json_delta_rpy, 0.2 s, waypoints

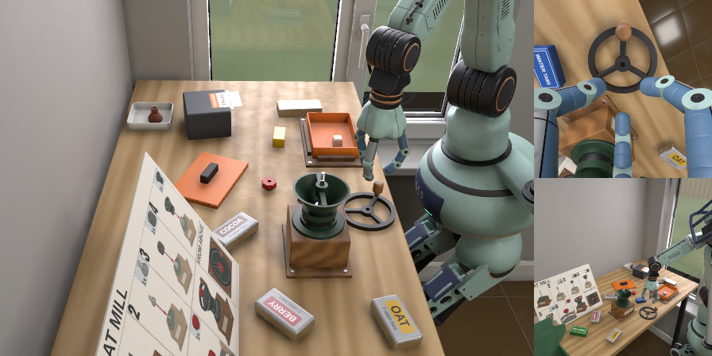R 286 178 120, -1 0 -100, -34 94 0, 40, tips 0 -28 147, 25 14 147, -24 14 147. Base. Camera 725 1061 792, -19 -78 -59, -98 22 3

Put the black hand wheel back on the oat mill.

{"arm": {"position": {"x": 0.1, "y": 0.1, "z": -52.4}, "rotation": {"roll": 0.1, "pitch": -0.1, "yaw": -0.5}, "thumb": {"thumb_x": 0.0, "thumb_y": -0.2, "thumb_z": 0.3}, "index": {"index_x": 0.1, "index_y": 0.0, "index_z": -0.1}, "middle": {"middle_x": 0.6, "middle_y": 0.0, "middle_z": -0.1}}, "base": {"forward": -0.1, "left": 0.0, "turn_left": 0.0}}
